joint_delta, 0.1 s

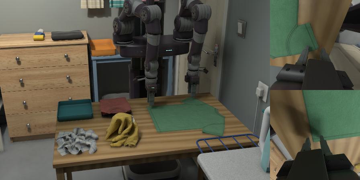R joints -25 43 42 101 0 -5 -66, 311 -74 37, -1 0 -100, 100 0 -1, 34. L joints 4 27 68 103 0 -18 -93, 235 201 37, 0 0 -100, -100 -1 0, 42. Torso joints 813. Base. Camera 1917 -449 792, -91 16 -38, 18 98 -1

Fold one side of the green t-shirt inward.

R498505502496500497502500 L499509503492500496501500 B500500500
